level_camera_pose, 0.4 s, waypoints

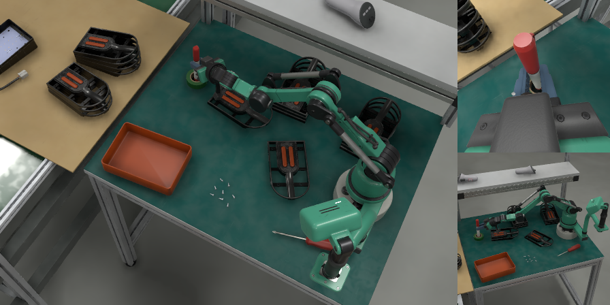R -54 1228 1012, -48 51 72, 83 0 56, 15. Camera 2063, 2 86 51, 100 -3 0
R486807503452551572583500556015

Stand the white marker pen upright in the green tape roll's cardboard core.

R486809503452551572583500556046
